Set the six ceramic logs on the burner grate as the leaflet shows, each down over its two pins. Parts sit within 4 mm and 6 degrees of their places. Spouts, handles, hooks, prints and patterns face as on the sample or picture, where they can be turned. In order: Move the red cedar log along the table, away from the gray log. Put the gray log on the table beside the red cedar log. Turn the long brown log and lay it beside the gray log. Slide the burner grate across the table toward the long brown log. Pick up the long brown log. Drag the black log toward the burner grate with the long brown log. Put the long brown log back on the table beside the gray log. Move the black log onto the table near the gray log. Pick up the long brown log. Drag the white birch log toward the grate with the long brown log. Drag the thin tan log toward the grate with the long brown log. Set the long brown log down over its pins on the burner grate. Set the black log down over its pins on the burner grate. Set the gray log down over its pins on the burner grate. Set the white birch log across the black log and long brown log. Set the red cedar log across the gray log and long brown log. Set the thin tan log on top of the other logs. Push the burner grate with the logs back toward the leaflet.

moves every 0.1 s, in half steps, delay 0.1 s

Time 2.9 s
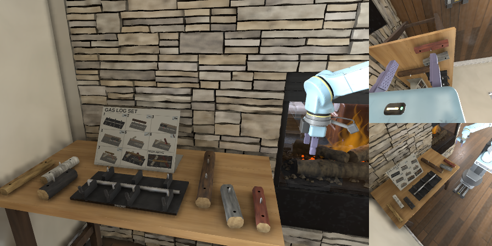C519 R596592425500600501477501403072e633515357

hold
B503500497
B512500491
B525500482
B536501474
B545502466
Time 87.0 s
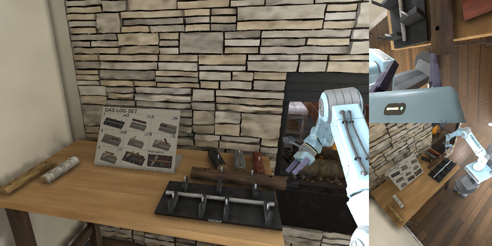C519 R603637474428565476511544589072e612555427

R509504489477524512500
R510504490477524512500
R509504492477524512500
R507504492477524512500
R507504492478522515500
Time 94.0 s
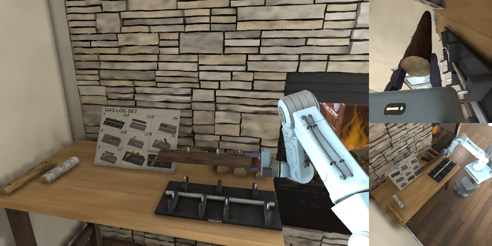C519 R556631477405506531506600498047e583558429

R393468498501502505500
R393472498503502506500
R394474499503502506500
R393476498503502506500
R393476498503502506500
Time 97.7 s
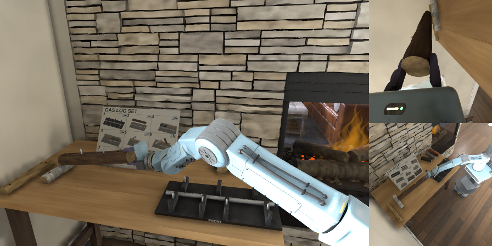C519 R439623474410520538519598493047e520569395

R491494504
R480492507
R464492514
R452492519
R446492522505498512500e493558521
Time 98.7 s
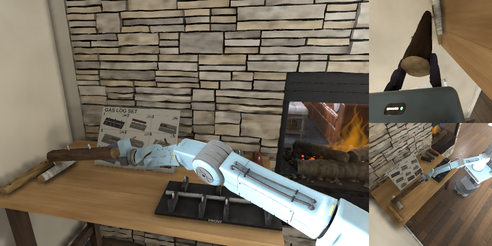C519 R421622481410520539519598493047e518589402

R495518501
R498516503
R499514502
R499516502
R500516500
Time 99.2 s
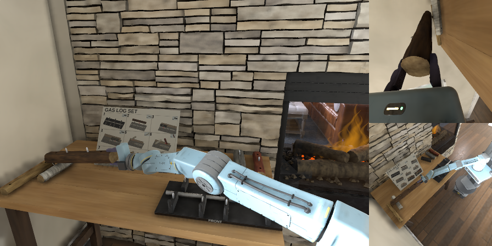C519 R419627482409517538516599494047e518596404

R500514500
R500510500
hold
R503500499
hold
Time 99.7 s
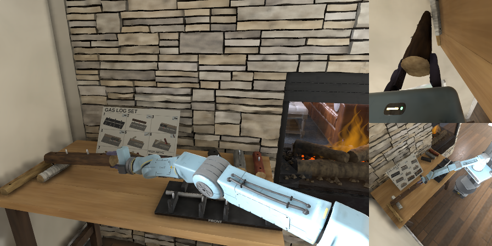C519 R418630482409515538514599495047e518600405

hold
hold
R501490498
R501480498
R497470501
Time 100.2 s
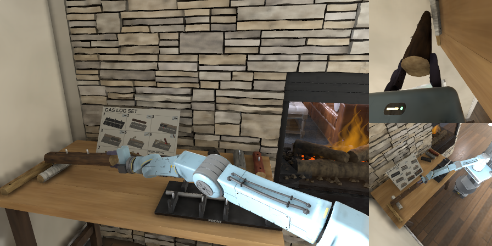C519 R419629482409516538515599494046e518599405

R494470503
R493484505
R494500503
R494512503
R496514502
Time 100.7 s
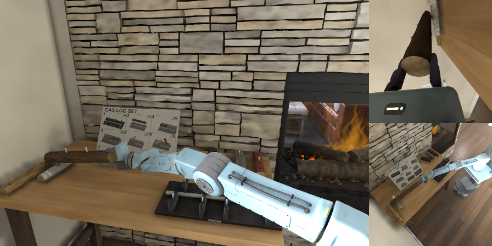C519 R418627482409518538517598494046e518597405

R499512502
R500512500
hold
hold
hold
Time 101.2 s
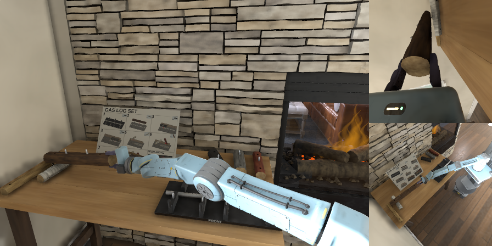C519 R417630482409515538514599495046e519603406

R503490499
R503478499
R506468497
R510468494502500501500
R509484496
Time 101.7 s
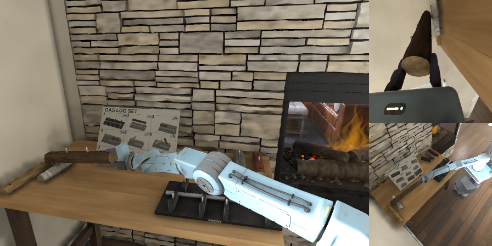C519 R419626482409519538517598493046e519597405

R505500499
R502514501
R500516500e497518498
R500516500499500502500e497516498
R501514498e498508499
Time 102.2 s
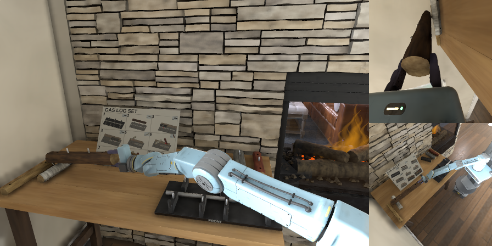C519 R420629481409516539515599494046e518595404

R503510499e501504498
hold
R503502499
hold
hold
R504492498
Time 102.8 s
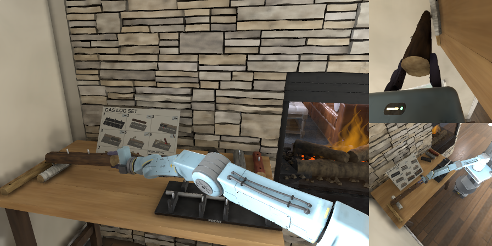C519 R420630481409515538514599494046e518597404

R504480498
R498470496
R491472495
R490486497
R492502498
